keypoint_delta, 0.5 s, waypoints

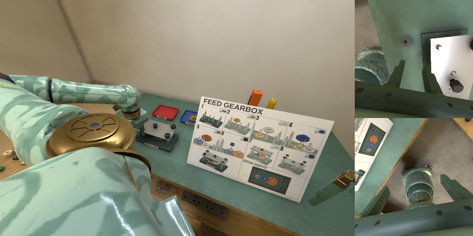R 294 274 41, 0 100 0, 47 0 -88, 110. L -180 436 410, -1 100 1, 66 0 75, 38. Base. Head 62 39. Camera 524, 0 63 78, 100 0 0

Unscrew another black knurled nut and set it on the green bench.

R500500500 L558484499518501442483500560 B500500500
